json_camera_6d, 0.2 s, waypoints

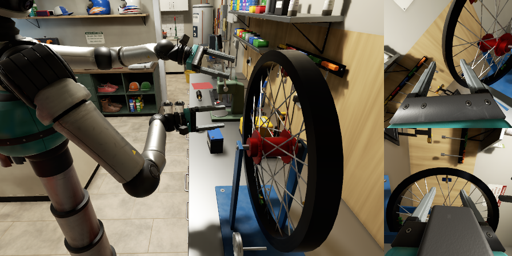R 108 -41 779, 98 -11 15, -2 -87 -50, 62. L 123 -204 712, 95 30 -13, -32 88 -35, 62. Camera 714, -2 -87 -50
{"right": {"position": [0.108, -0.041, 0.779], "rotation": [-0.182, -0.486, 0.855, -0.025, -0.867, -0.498], "gripper": 0.062}, "left": {"position": [0.123, -0.204, 0.712], "rotation": [-0.007, -0.370, -0.929, -0.320, 0.881, -0.349], "gripper": 0.062}}

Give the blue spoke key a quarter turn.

{"done": true}
